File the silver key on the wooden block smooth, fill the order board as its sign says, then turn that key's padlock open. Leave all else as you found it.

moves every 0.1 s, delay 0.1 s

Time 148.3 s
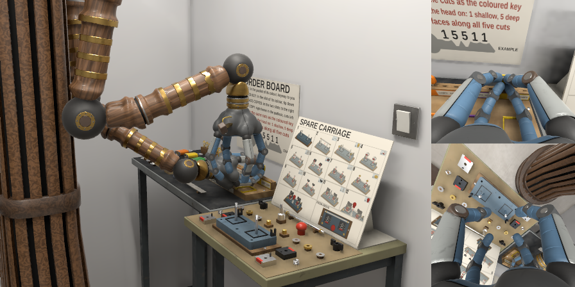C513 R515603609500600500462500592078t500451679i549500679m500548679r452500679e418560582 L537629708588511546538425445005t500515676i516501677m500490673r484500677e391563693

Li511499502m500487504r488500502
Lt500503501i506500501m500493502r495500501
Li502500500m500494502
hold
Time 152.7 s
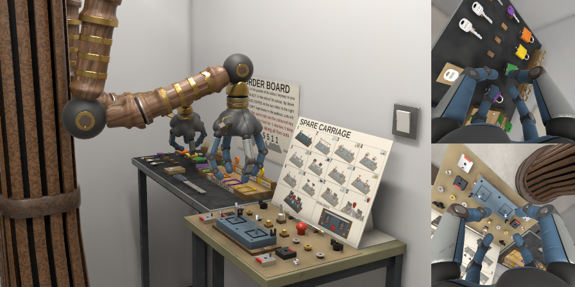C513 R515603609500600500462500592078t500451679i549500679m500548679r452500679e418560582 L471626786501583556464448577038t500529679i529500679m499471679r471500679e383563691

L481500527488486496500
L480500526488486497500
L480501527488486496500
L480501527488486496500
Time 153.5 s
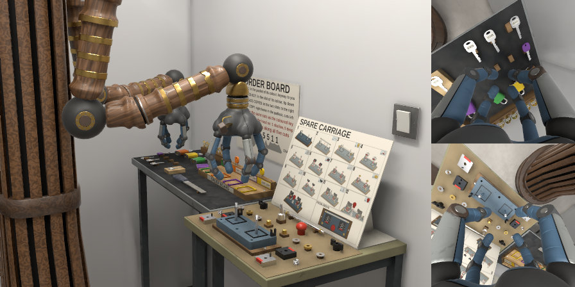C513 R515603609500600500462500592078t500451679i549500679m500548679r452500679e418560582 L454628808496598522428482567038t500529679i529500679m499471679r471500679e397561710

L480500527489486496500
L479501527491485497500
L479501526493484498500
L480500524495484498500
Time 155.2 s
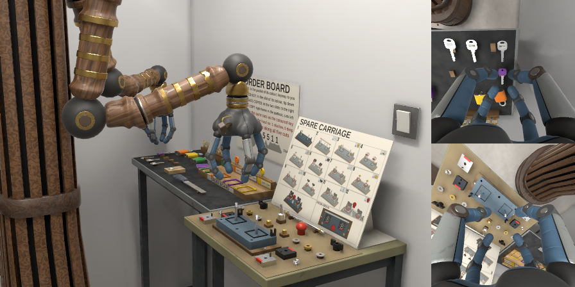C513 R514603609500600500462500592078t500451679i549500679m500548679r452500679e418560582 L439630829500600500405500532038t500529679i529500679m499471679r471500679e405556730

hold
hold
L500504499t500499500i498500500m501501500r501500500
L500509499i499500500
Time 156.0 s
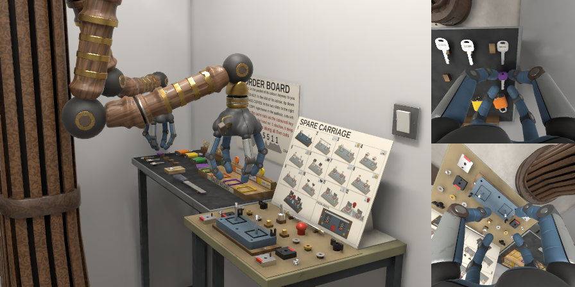C513 R514603609500600500462500592078t500451679i549500679m500548679r452500679e418560582 L439639830500600499405500532036t500528679i528500679m500472679r472500679e406555732

L499509498
L499504498
hold
hold
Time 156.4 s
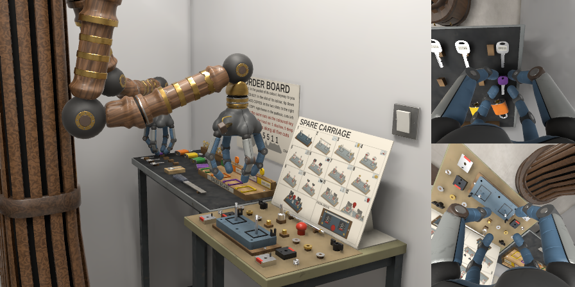C513 R514603609500600500462500592078t500451679i549500679m500548679r452500679e417560582 L439642829500600500405500532036t500528679i528500679m500472679r472500679e406555732

Lt500497500i496500500m500503500r502500500
Lt500495500i494500500m500505500r505500500
Lt500494500m500505500
Lt500494500i494500499m500505500r505500500
Lt500494500i494500500m500505500r505500500
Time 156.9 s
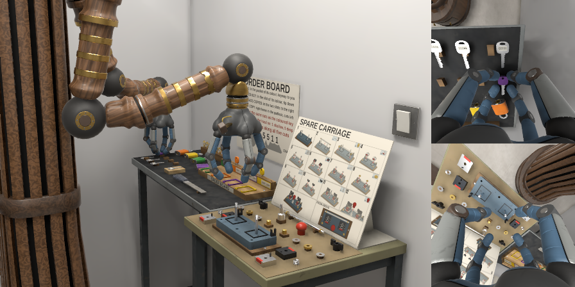C513 R514603609500600500462500592078t500451679i549500679m500548679r452500679e418560582 L439642829500600500405500532026t500523679i523500679m500477679r476500679e406555732

Lt500494500i494500500m500505500r505500500
Lt500499500i499500500m500506500r505500500
L500499499m500501499r505500500
Lt500496498i494500497m500505497r504500498
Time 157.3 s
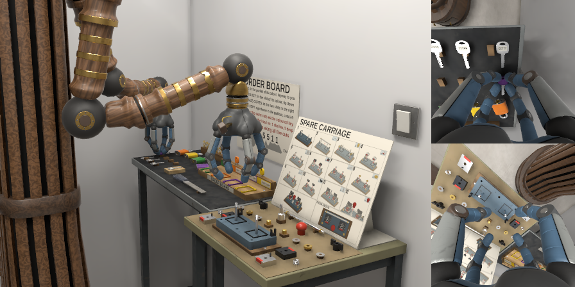C513 R514603609500600500462500592078t500451679i549500679m500548679r452500679e417560582 L439642829500600500405500532018t500519680i519500680m500481680r481500679e406555732

Lt500492497i489500496m499508496r507500496
Li490500496m500507497
Lt500495498i491500496m500507497r506499497
Lt500496498i490500495m500508496r508499496
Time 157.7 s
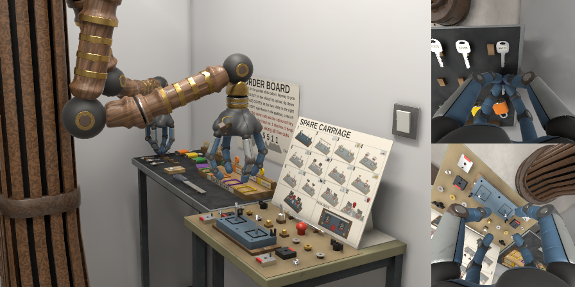C513 R514603609500600500462500592078t500451679i549500679m500548679r452500679e418560582 L439641829500600500405500532010t500514678i516500679m500484678r483501678e406555732

Lt500495497i489500494m500509495r509499495
Li488500493m500510494r510499494
Lt500494496i487500492m500511493r511499493
L499497499t500493496i486500492m500512493r512499493
L500494499t500492495i485500491m500513492r513499492
L502489497501502500500t500491495i484500491m500515492r515499492
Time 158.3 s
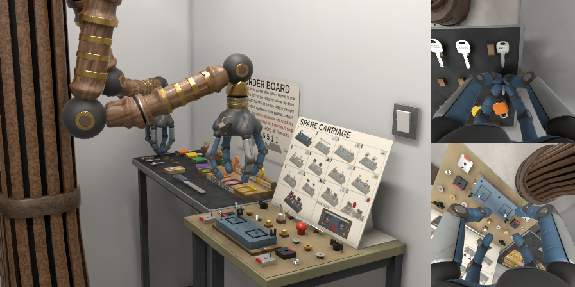C513 R514603609500600500462500592078t500451679i549500679m500548679r452500679e418560582 L439641829500600500405500532010t500514678i516500678m500484678r483501678e406555732

L504487493502504500500t500493496i486500492m500512493r512499493
L508488487503508501500
L513490482503512502500t500492495i485500491m500513492r513499492
L517492479504515502500
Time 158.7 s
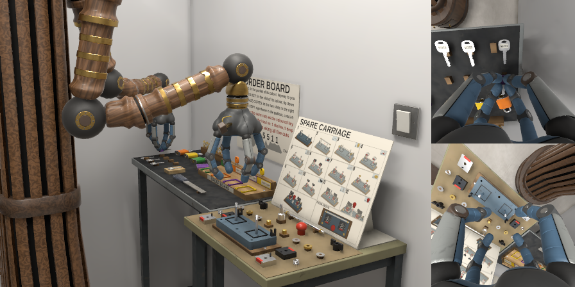C513 R514603609500600500462500592078t500451679i549500679m500548679r452500679e417560582 L442636826499600503409498541010t500514678i516500679m500484678r483501678e404557726

L518495478506516503500t500491495i483500490m500515491r515499491
L518496477508516503500t500492495i485500491m500513492r513499492
L519495476509516504500t500493496i486500492m500512493r512499493
L518496477510515504500t500491495i484500491m500514492r514499492
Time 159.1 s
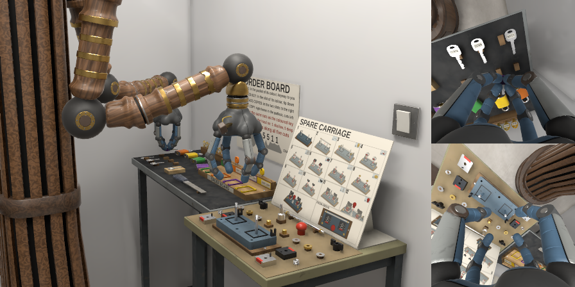C513 R515603609500600500462500592078t500451679i549500679m500548679r452500679e418560582 L450634817496599514421489561010t500514677i516500679m500484678r483501678e400560715

L518496477511514504500t500493496i486500492m500512493r512499493
L518496477512513504500t500491495i484500491m500514492r514499492
L518496477512514505500t500492495i485500491m500513492r513499492
L517497477512514505500t500491495i483500490m500515491r515499491
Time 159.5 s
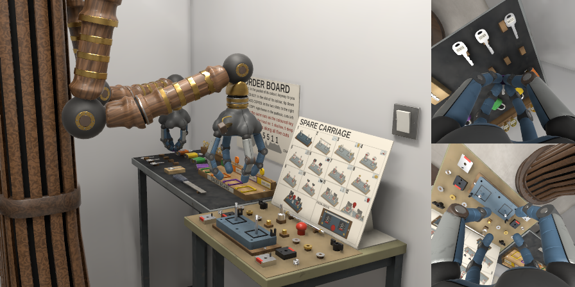C513 R514603609500600500462500592078t500451679i549500679m500548679r452500679e418560582 L458632808494595531437472573009t500514677i516500679m500484678r483501678e395562705

L517497477512514504500t500489494i481500489m500517490r517499490
L517497477512514504500t500491495i483500490m500515491r515499491
L517496477512514504500t500489494i481500489m500517490r517499490
L516497477512514505500t500491494i483500490m500515491r515499491
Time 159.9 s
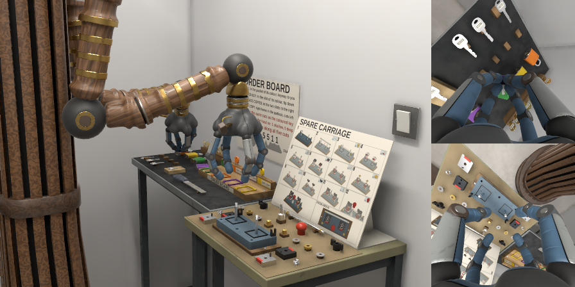C513 R515603609500600500462500592078t500451679i549500679m500548679r452500679e418560582 L465631800496588547454457578009t500514678i515500679m500484678r483501678e390563698

L517497478512514505500t500492495i485500491m500513492r513499492
L517497478512514504500t500491494i483500490m500515491r515499491
L516497478512513504500t500489494i481500489m500517490r517499490
L517497478512514504500t500489493i480500487m500518489r518499489
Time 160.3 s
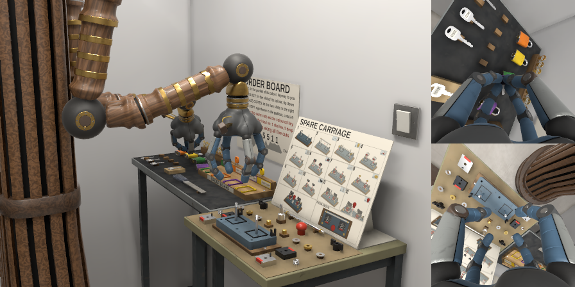C513 R515603609500600500462500592078t500451679i549500679m500548679r452500679e418560582 L474629790502577564477438575009t500514677i515500679m500484678r483501678e383563691

L516497478512514504500t500490494i482500489m500516490r516499490
L516497478512514504500t500489493i480500487m500518489r518499489
L516497478512514505500
L517497478511514505500
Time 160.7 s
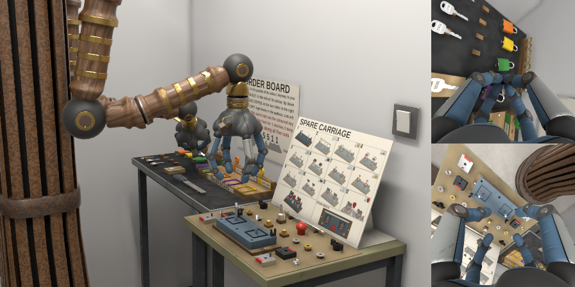C513 R515603609500600500462500592078t500451679i549500679m500548679r452500679e418560582 L482628781512565575497425566009t500514677i515500679m500484678r483501678e379563688

L516497479511514504500
L516497479512514504500
L516497478512514504500
L516497479512514504500
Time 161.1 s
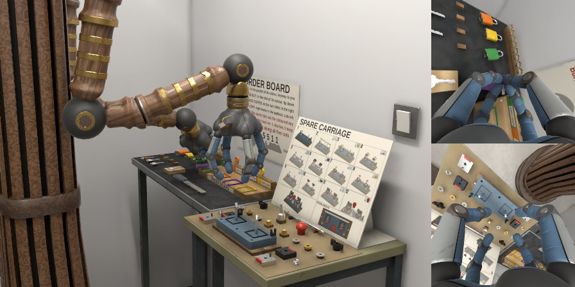C513 R515603609500600500462500592078t500451679i549500679m500548679r452500679e418560582 L490626771524553582515415550009t500514677i515500679m500484678r483501678e376562687

L516497479512514504500
L516497479512514504500
L515497480511514504500
L515497480511514504500
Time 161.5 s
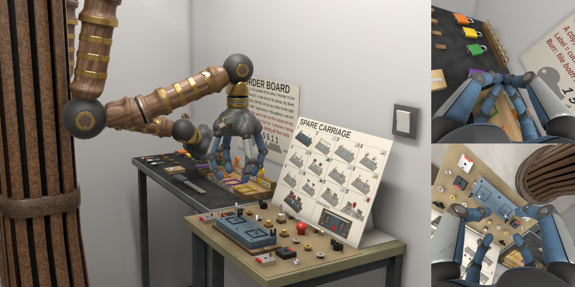C513 R515603609500600500462500592078t500451679i549500679m500548679r452500679e418560582 L498624762538540583530409530009t500514677i515500679m500484678r483501678e374562687

L515497480512514504500
L515497479512515505500
L516497480511515505500
L516497480511514504500
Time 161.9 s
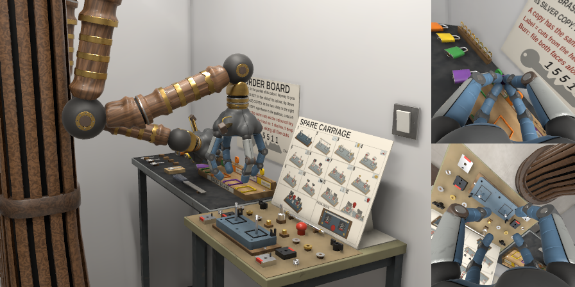C513 R515603609500600500462500592078t500451679i549500679m500548679r452500679e418560582 L506623753553529579541409506009t500514677i515500679m500484678r483501678e373562688

L516496480512514504500
L515496480512514504500
L516496480511515504500
L516497480511515505500
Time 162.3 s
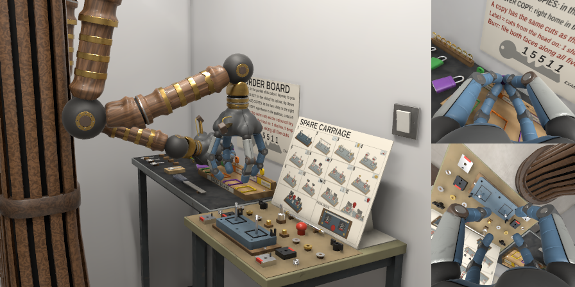C513 R515603609500600500462500592078t500451679i549500679m500548679r452500679e418560582 L514621744568520571546413481009t500514677i515500679m500484678r483501678e373562689

L515497481512514505500
L516496481512514504500
L516496480511514504500
L514497482510513504500
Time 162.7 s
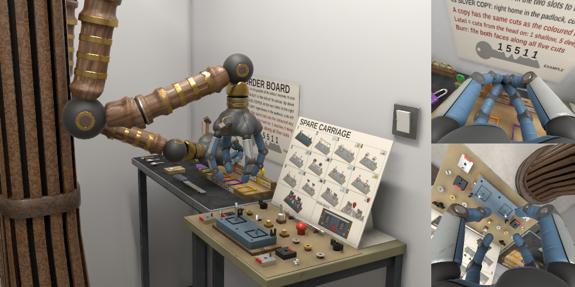C513 R515603609500600500462500592078t500451679i549500679m500548679r452500679e418560582 L522620735580514558545422456009t500514677i515500679m500484678r483501678e373562691

L513497484509512503500
L509497489507509502500
L505497493505506501500
L502498496t500491495i483500490m500515491r515499491
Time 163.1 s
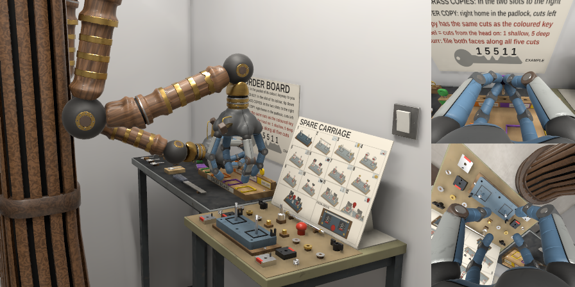C513 R515603609500600500462500592078t500451679i549500679m500548679r452500679e418560582 L527619729587512548542430442009t500514677i515500679m500484678r483501678e374562692

Lt500493496i486500492m500512493r512499493
hold
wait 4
L499499501
hold
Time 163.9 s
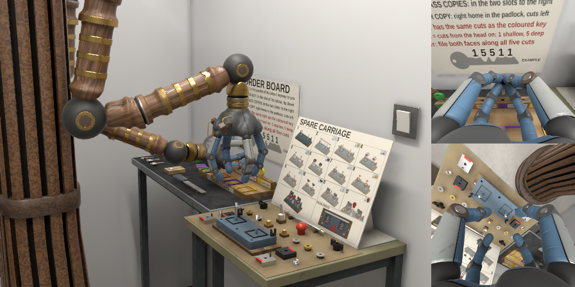C513 R515603609500600500462500592078t500451679i549500679m500548679r452500679e418560582 L528619728588511546540431439010t500514677i515500679m500484678r483501678e374562692

L499499501
hold
hold
L499505500501500500500
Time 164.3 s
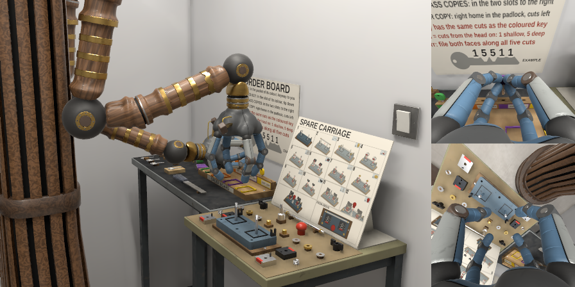C513 R515603609500600500462500592078t500451679i549500679m500548679r452500679e418560582 L528618729588511546540431439010t500514677i515500679m500484678r483501678e374562692

L499511501502500500500
L500514501502501501500
L499513500
L498509500
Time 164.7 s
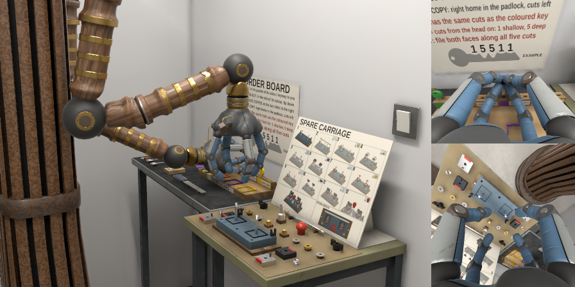C513 R515603609500600500462500592078t500451679i549500679m500548679r452500679e418560582 L528623729588511546540433438010t500514677i515500679m500484678r483501678e376563693

L499505500
L499502500
hold
hold
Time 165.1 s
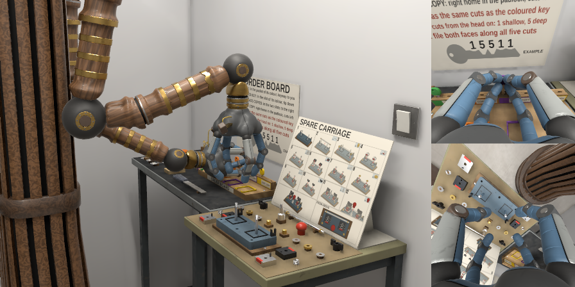C513 R515603609500600500462500592078t500451679i549500679m500548679r452500679e418560582 L528626729588511546540433438010t500514677i515500679m500484678r483501678e378563693

hold
L499502500
L499504500
L498505500
L498505500
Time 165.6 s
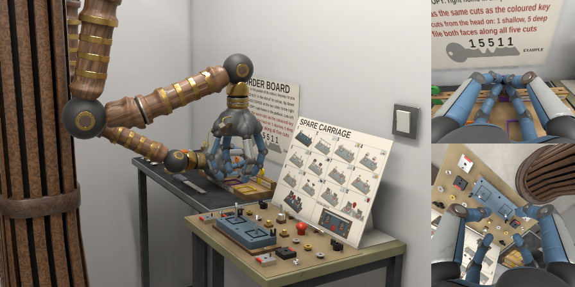C513 R515603609500600500462500592078t500451679i549500679m500548679r452500679e418560582 L528627729588511546540433438010t500514678i515500679m500484678r483501678e378563693

L499504500t500498498i492500495m500506496r507499496
Lt500506500i503500498m500496499r497499499
Lt500511501i510499500m500489501r491498501
Lt500512502i512499501m500487503r489499502
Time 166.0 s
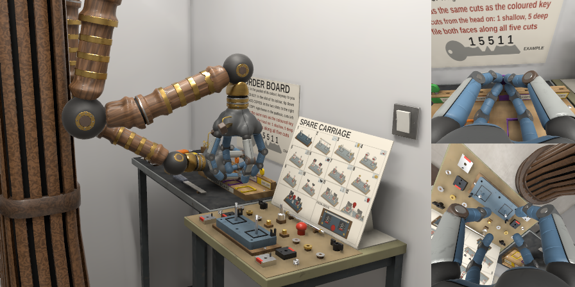C513 R515603609500600500462500592078t500451679i549500679m500548679r452500679e418560582 L528628729588511546540433438017t500519678i518501677m500482676r481501677e379563694

Lm500491503
Lt500503500i504500501m500496501r496500501
hold
hold
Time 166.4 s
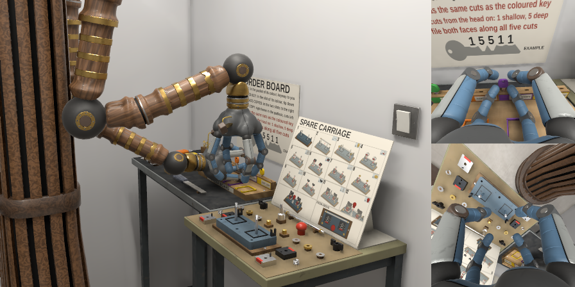C513 R515603609500600500462500592078t500451679i549500679m500548679r452500679e418560582 L528628729588511546540433438033t500527679i527500679m500473679r473500679e379563694

hold
L496498498
L493495496
L489489495
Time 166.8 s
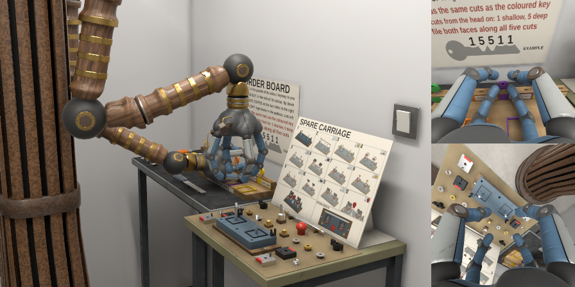C513 R515603609500600500462500592078t500451679i549500679m500548679r452500679e418560582 L527628728588511546540433438034t500527679i527500679m500473679r473500679e377563693

L487482495499499499500
L487480497497496498500
L489481501494494498500t500498500i497500500m500502500r503500500e487498489
L493487507492492497500t500495500i495500500m500505500r505500500
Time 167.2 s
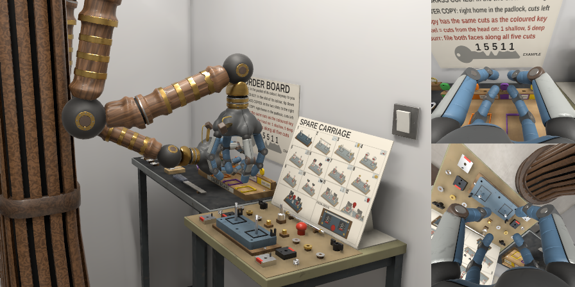C513 R514603609500600500462500592078t500451679i549500679m500548679r452500679e418560582 L521620727586512549542429443033t500527679i526500679m500473679r473500679e369562690

L497493511490489495500
L498497512488488494500t500498499i496500498m500504498r504500498
L498499513488488494500t500494497i490500495m500510495r510500495
L498499513488487495500t500499500i499500500m500501500r501500500
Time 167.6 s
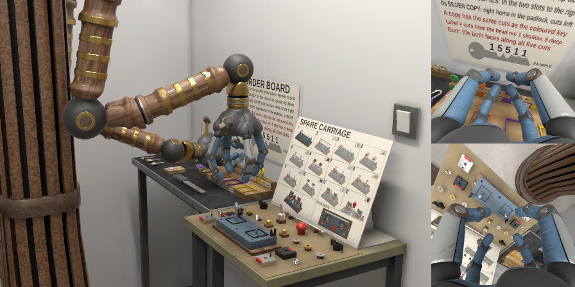C513 R515603609500600500462500592078t500451679i549500679m500548679r452500679e418560582 L520618733578515561544418464022t500522678i520500677m500480677r480500677e372562688

L498499513488487495500t500500501i502500502
L497498513488488494500m500496503
L498498514487488494500
L498499514487487495500
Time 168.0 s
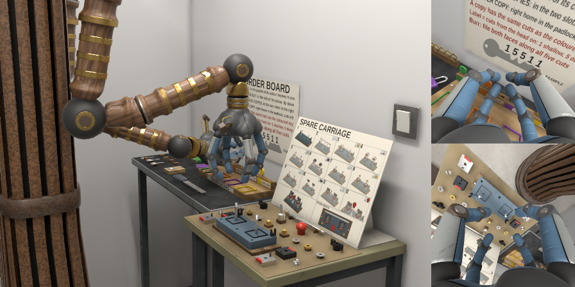C513 R515603609500600500462500592078t500451679i549500679m500548679r452500679e418560582 L519618739567521571541410488023t500521678i521500679m500479679r479500679e376562688

L498499514488487495500
L498499513488488495500
L499498514488488495500
L498498514487487495500
